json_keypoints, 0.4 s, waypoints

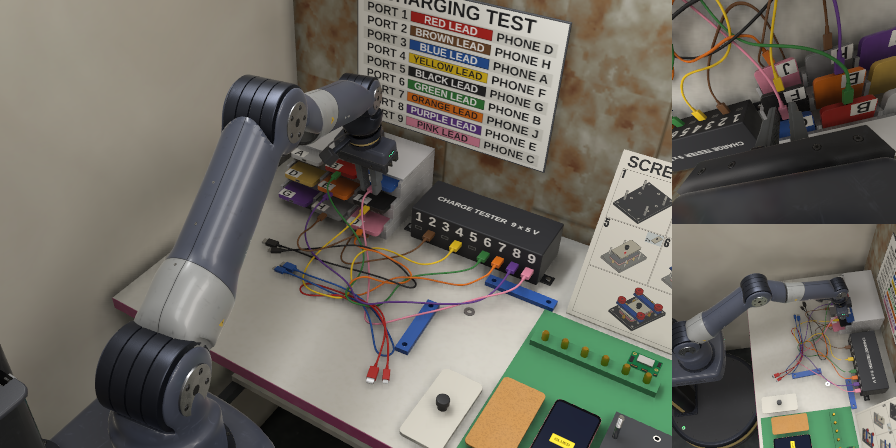R 719 95 108, 20 -1 -98, 0 100 -1, 16. Base. Camera -325 -537 980, 65 44 -62, 55 -83 -2
{"arm": {"points": [695.2, 96.3, 225.3, 719.3, 77.6, 107.9, 719.2, 113.4, 107.6]}, "base": [0.0, 0.0, 0.000]}

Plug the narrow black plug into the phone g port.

{"arm": {"points": [689.1, 99.8, 244.2, 713.7, 81.1, 126.8, 713.7, 116.8, 126.6]}, "base": [0.0, 0.1, 0.000]}
